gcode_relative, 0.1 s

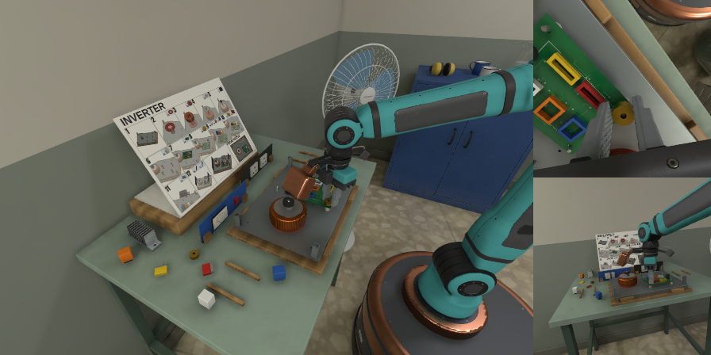R 402 294 889, 0 0 -100, -99 12 0, 24. Base. Camera 77 818 1385, 62 -53 -58, -66 -75 -1

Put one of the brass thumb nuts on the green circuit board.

G91 G1 X-0.3 Y1.0 Z0.0 A0.0 B-0.1 C-11.2 S15.3
